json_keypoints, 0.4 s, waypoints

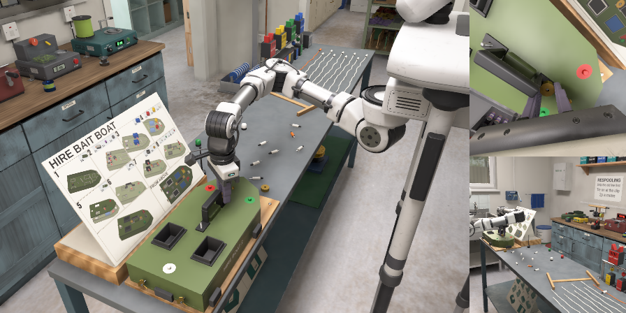R 588 279 102, -1 -1 -100, 79 -62 0, 26. Base. Camera 163 1028 790, 39 -74 -55, -89 -45 -2
{"arm": {"points": [588.9, 279.5, 221.5, 570.0, 293.1, 101.5, 606.5, 264.4, 101.5]}, "base": [0.0, 0.0, 0.000]}

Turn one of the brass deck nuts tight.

{"arm": {"points": [590.6, 279.3, 221.5, 564.4, 279.2, 101.6, 616.7, 277.6, 101.5]}, "base": [0.0, -0.5, 0.000]}
